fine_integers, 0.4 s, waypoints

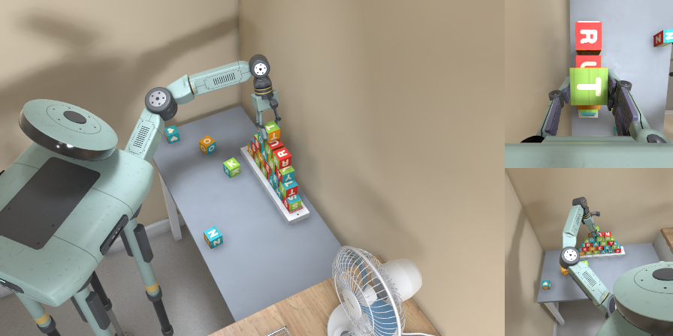R 715 -331 273, -24 -28 -93, -76 65 0, 50. Camera -559 -819 1620, 60 27 -75, 39 -92 -1
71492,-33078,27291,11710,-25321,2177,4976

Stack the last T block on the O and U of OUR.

71526,-33022,26492,11651,-25346,2239,6796
